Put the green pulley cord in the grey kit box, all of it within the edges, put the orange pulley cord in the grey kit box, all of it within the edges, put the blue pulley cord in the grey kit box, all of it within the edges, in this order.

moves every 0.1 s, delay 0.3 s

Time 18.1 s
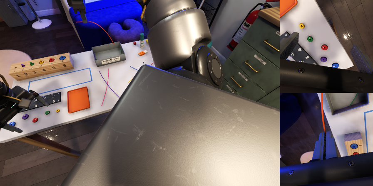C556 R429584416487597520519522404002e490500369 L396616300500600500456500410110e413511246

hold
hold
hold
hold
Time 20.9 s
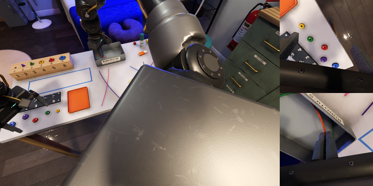C556 R441630401497600505466504406002e492525380 L395616300500600500456500410110e413511246

hold
hold
hold
hold
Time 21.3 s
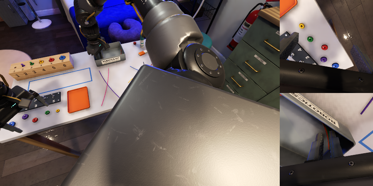C556 R439633400497600504463503407016e488525379 L396616300500600500456500410110e413510246

hold
hold
hold
R500484500500501500500
R503468499499502500507
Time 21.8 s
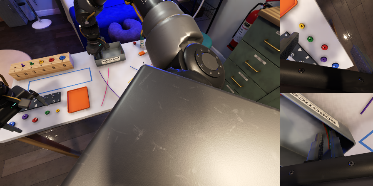C556 R439633400497600504463503407016e488525379 L396616300500600500456500410110e413510246

R518458494499505500500
R538464488499507499500
R557478483499507499500
R568493481498507499500
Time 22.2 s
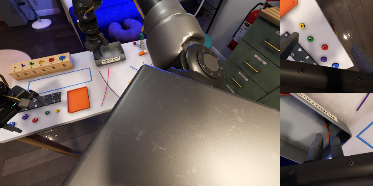C556 R442623399497600504461502408018e493518379 L396616300500600500456500410110e413510246

R573506479498507499500
R572513479498507498500
R571519478498507498500
R563523480498507499500
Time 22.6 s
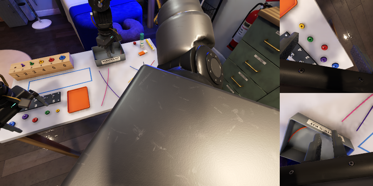C556 R465619393498600502452501412023e518515382 L395616300500600500456500410110e413510246

R544529485498506499500
R524530492499504499500
R508521498
hold
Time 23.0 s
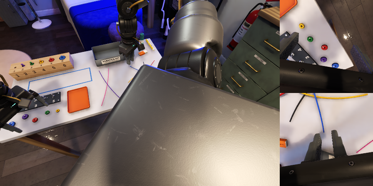C556 R489627385498600500444499417023e542526384 L395616300500600500456500410110e412510246

hold
hold
hold
hold
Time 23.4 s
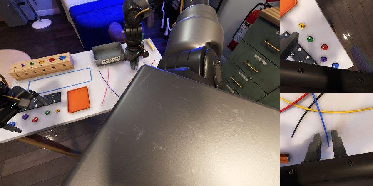C556 R491632385500600500443500418023e542529385 L396616300500600500456500410110e413510246

R500506500
R500510500
R501510500
R500506501
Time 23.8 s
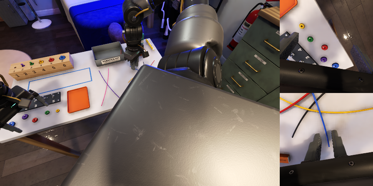C556 R491633385500600500443500418023e542529385 L396616300500600500456500410110e413510246

hold
hold
R500500500500500500477
hold
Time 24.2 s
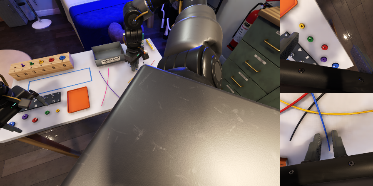C556 R491636385500600500443500418023e541530385 L395616300500600500456500410110e413510246

hold
hold
R500500499
hold
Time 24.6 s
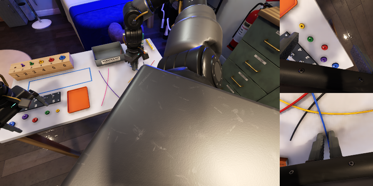C556 R491636385500600500443500418002e541530385 L396616300500600500456500410110e413510246

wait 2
R500487500
R500473500
R498459501
R497453501e510484494
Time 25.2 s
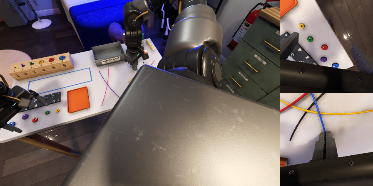C556 R492635385500600500443500418002e541530385 L396616300500600500456500410110e413510245

R495450503e505477493
R493450504e499465490
R494449505501498500500e497457486
R495448503501494500500e498453482
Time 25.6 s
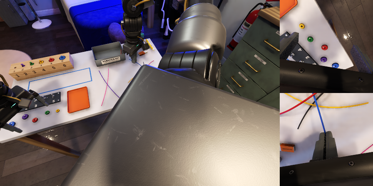C556 R490618386499600500443499418002e546524383 L395616300500600500456500410110e412511246

R497446502503489501500e503457480
R495448503504485502500e503464481
R483455509505483502500e493469485
R469464516505481502500
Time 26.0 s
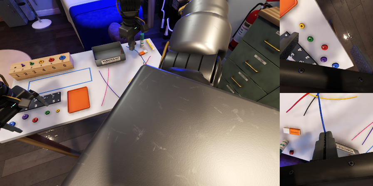C556 R488597387499600502449501414002e546507376 L396616300500600500456500410110e413511246

R455478523505481501500
R447489527505482501500
R445496528506484501500e449494502
R444498529506483502500
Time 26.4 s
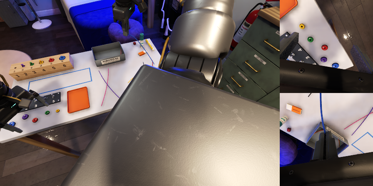C556 R478583393495600508472506404002e538496372 L395616300500600500456500410110e412511246

R444498529506483502500
R445498529506484501500
R447498528507485501500
R452499525506486501500e456511498
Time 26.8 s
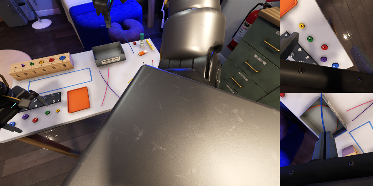C556 R456581403492599513494512401002e518494371 L395616300500600500456500410110e413511246

R461499521505488501500e464513499
R470500517504491500500e471511498
R479499512503494500500
R487499507502496500500
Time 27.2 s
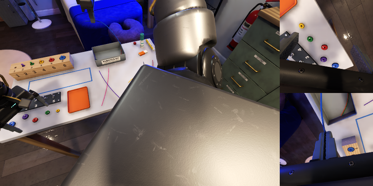C556 R438580413488598518513519403002e499496370 L396616300500600500456500410110e413510246

R494499503
hold
hold
hold
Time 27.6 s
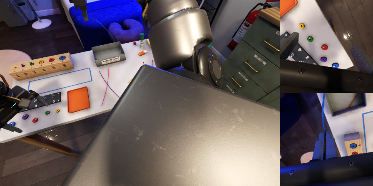C556 R431580416487597520519522404002e493498369 L396616300500600500456500410110e413511246

hold
hold
hold
hold
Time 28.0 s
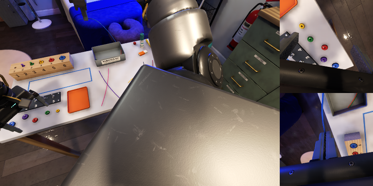C556 R431580416487597520519522404002e493498369 L396616300500600500456500410110e413511246

hold
R500500500
hold
hold
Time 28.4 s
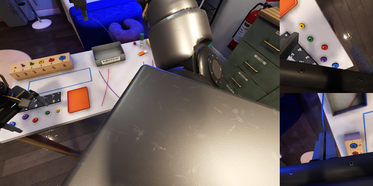C556 R431580416487597520519522404002e493498369 L396616300500600500456500410110e413511246

hold
hold
hold
hold
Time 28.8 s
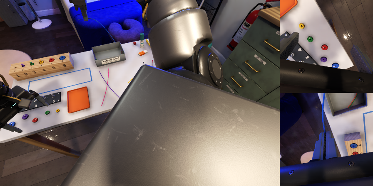C556 R431580417487597520519522404002e493498369 L396616300500600500456500410110e413511246

hold
hold
hold
hold
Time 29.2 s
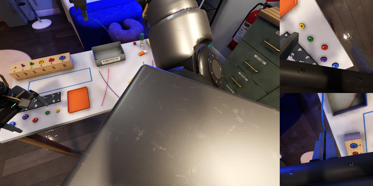C556 R431580417487597520519522404002e493498369 L396616300500600500456500410110e413511246

hold
hold
hold
R501512504500501500500
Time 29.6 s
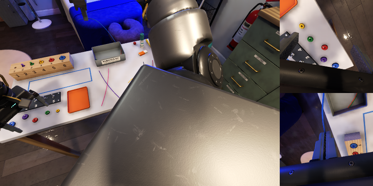C556 R431580417487597520519522404002e493498369 L396616300500600500456500410110e413511246

R501525508500502501500
R502541513500503501500
R502548514500504501500
R506549506498507500500
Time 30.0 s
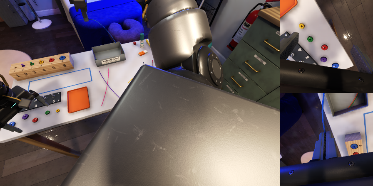C556 R431585418487597520518522404002e492501371 L396616300500600500456500410110e413511246

R509545493496510501500
R513539477494514500500
R515533467493517500500
R517531462492518499500
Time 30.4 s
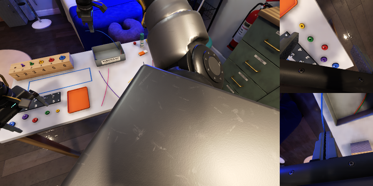C556 R433603420489598518509520402002e491511375 L396616300500600500456500410110e413511245

R517532462492519499500
R513533469493517498500
R508534477494516498500
R501533487495513498500
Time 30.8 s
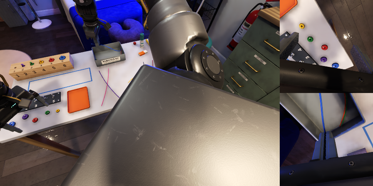C556 R439616407493599511486510402002e495517379 L396616300500600500456500410110e413511246

R497531493496511499500
R493523495e484513498
R492513496499503500514e485503495
R493504496e489498495
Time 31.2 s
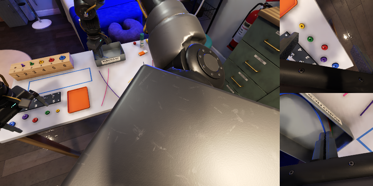C556 R441630400497600505467504406002e492525380 L396616300500600500456500410110e413511246

R497501498e496499498
Re501499500
hold
hold
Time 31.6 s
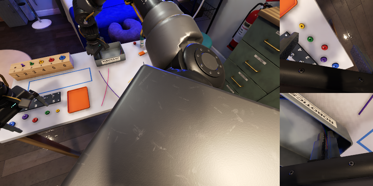C556 R439633399497600504465503407016e488525379 L396616300500600500456500410110e413510246

hold
hold
hold
R501487500
R500472500500500500540
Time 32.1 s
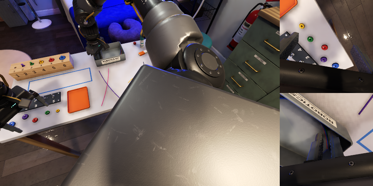C556 R439633399497600504465503406016e488525379 L396616300500600500456500410110e413511246

R500457500500500500540
R500450499500500500540
R501447500500500500540
R500449500500500500540
R500458500500500499540
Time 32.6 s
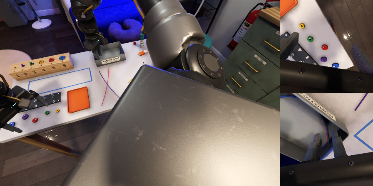C556 R439621399497600504465503406037e492516378 L396616300500600500456500410110e413511246

R500469500500500499537
R500484500
hold
R500500500
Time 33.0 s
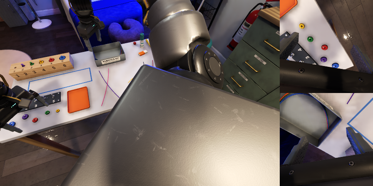C556 R439603399497600505465503406095e495507374 L395616300500600500456500410110e413511246

hold
hold
hold
hold
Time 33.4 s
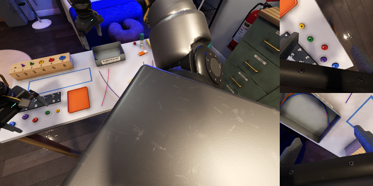C556 R439601399497600504465503406110e495506374 L396616300500600500456500410110e413511246

hold
hold
hold
hold
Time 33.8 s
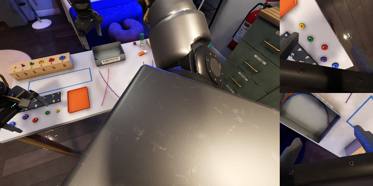C556 R439600399497600504465503406110e495506374 L396616300500600500456500410110e413511246

hold
hold
hold
hold
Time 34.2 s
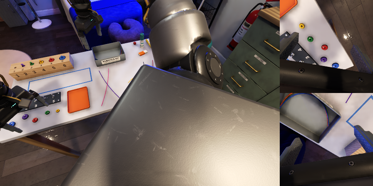C556 R439600399497600504465503406110e495506374 L396616300500600500456500410110e413511246

done
